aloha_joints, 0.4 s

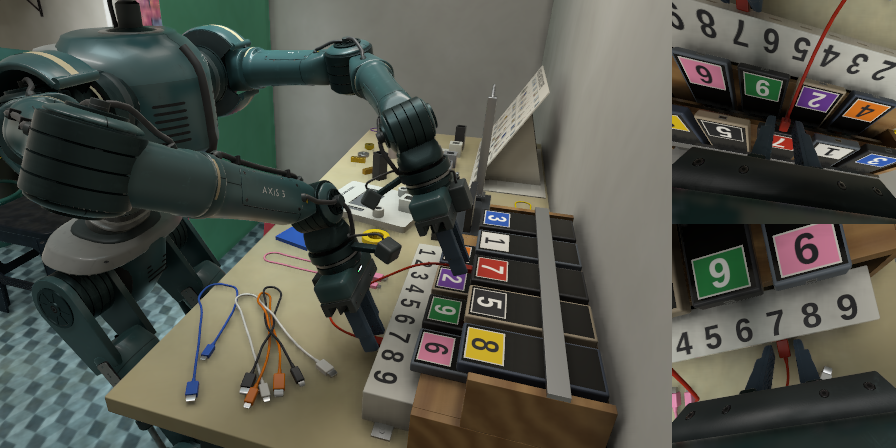R joints 101 39 -122 111 62 -58 84, 495 -164 42, 42 0 -91, 0 -100 0, 28. L joints 97 -6 -101 57 -101 73 -113, 598 -81 139, 43 0 -90, 1 100 0, 24. Torso joints 348. Base. Camera 619 -718 503, -28 85 -45, 95 31 1
[1.690, -0.111, -1.765, 1.001, -1.763, 1.269, -1.974, 0.22, 1.771, 0.680, -2.128, 1.946, 1.086, -1.015, 1.460, 0.25, 0.348, 0.000, 0.000, 0.000]

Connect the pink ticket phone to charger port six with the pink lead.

[1.726, -0.071, -1.753, 1.086, -1.755, 1.295, -1.937, 0.22, 1.813, 0.692, -2.104, 2.000, 1.121, -1.057, 1.460, 0.25, 0.348, 0.000, 0.000, 0.000]
